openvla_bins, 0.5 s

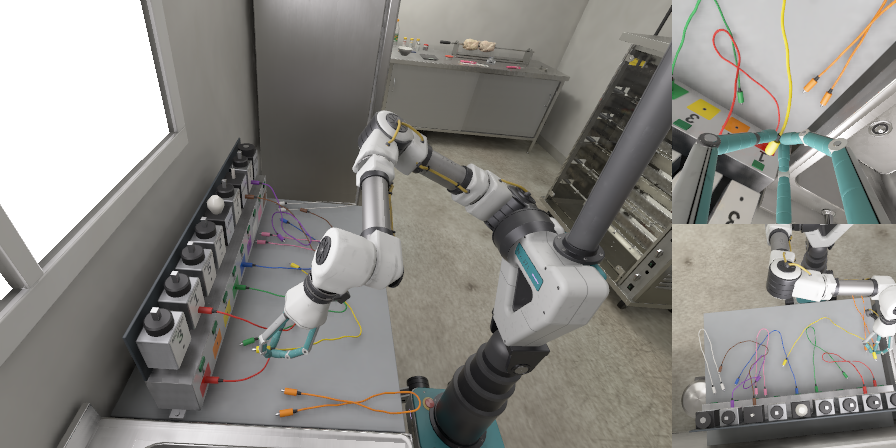R -127 258 681, -48 71 52, 5 61 -79, 4, tips 0 -17 198, 3 -1 199, -5 3 201. Base. Camera 781, 9 -78 -61

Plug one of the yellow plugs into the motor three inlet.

75 122 109 128 132 131 12 128 130 128 126 127 127 130 128 127 128 128 128
